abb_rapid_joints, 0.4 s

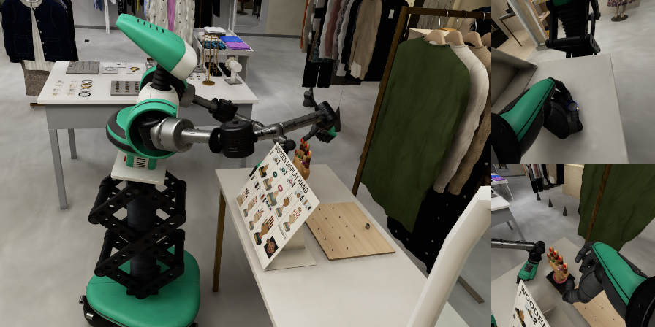R joints 114 38 -99 68 133 -61 -2, 610 -94 326, -30 42 -86, 82 57 -1, 26, tips 16 19 106, 16 75 108, 6 44 74, -10 40 66, -21 39 59. L joints 74 15 -81 43 97 -107 -110, 476 155 -5, -19 28 -94, 81 58 1, 11, tips 18 -29 105, 18 -66 106, 6 -44 70, -10 -40 62, -21 -39 56. Torso joints 230. Base. Camera 144 -1399 937, 15 86 -48, 99 -12 10
T_ROB_R: MoveAbsJ [113.6,38.2,-98.7,67.6,133.3,-61.0,-2.0], vmax, fine, tool0;
T_ROB_R: g_MoveTo 25.9;
T_ROB_R: Set_thumb [16.2,18.7,106.5];
T_ROB_R: Set_index [16.5,75.3,107.8];
T_ROB_R: Set_middle [6.1,43.8,73.9];
T_ROB_R: Set_ring [-9.9,40.1,66.0];
T_ROB_R: Set_little [-21.3,38.9,59.3];
T_ROB_L: MoveAbsJ [73.7,15.4,-80.9,42.7,97.3,-106.6,-109.5], vmax, fine, tool0;
T_ROB_L: g_MoveTo 11.0;
T_ROB_L: Set_thumb [17.7,-28.8,105.4];
T_ROB_L: Set_index [17.5,-66.0,106.4];
T_ROB_L: Set_middle [6.1,-43.6,70.2];
T_ROB_L: Set_ring [-9.6,-40.2,62.2];
T_ROB_L: Set_little [-20.6,-39.1,55.6];
Set_torso [229.9];
Set_base [0.0,0.0,0.0];

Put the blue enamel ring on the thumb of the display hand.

T_ROB_R: MoveAbsJ [113.6,38.1,-98.7,67.5,133.3,-61.0,-2.0], vmax, fine, tool0;
T_ROB_R: g_MoveTo 25.4;
T_ROB_R: Set_thumb [16.2,19.3,106.8];
T_ROB_R: Set_index [16.4,75.3,107.8];
T_ROB_R: Set_middle [6.2,43.9,73.9];
T_ROB_R: Set_ring [-10.0,40.2,65.7];
T_ROB_R: Set_little [-21.0,39.0,59.3];
T_ROB_L: MoveAbsJ [73.7,15.3,-80.9,42.4,97.3,-106.6,-109.7], vmax, fine, tool0;
T_ROB_L: g_MoveTo 0.0;
T_ROB_L: Set_thumb [17.7,-32.8,105.4];
T_ROB_L: Set_index [18.5,-61.9,105.5];
T_ROB_L: Set_middle [6.1,-43.6,66.2];
T_ROB_L: Set_ring [-9.5,-40.2,58.2];
T_ROB_L: Set_little [-20.5,-39.6,52.7];
Set_base [0.0,-0.1,0.0];
